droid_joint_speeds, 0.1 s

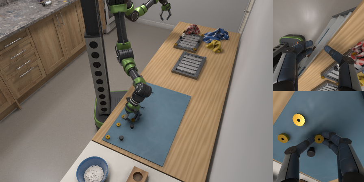R joints 75 13 82 -39 -88 -99, 139 -697 885, 1 0 -100, 92 39 0, 17, tips 0 -18 145, 12 17 147, -12 16 147. L joints 34 15 97 23 -79 147, 541 475 998, 0 0 -100, 100 -4 0, 30, tips 0 24 145, 12 -23 146, -12 -23 147. Torso joints 737. Base. Camera 103 -1499 1904, 5 72 -69, 100 -8 0

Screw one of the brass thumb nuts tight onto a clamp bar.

[0.00, 0.00, 0.08, 0.00, -0.07, -0.05, 0.98, 0.000, 0.000, 0.000, 0.000, 0.000, 0.000, 0.000, -0.010, -0.010, 0.00, 0.00, 0.00, 0.00, 0.00, 0.00, 0.76, 0.000, 0.000, 0.000, 0.000, 0.000, 0.000, 0.000, 0.000, 0.000, 0.000, 0.000, 0.000, 0.00]
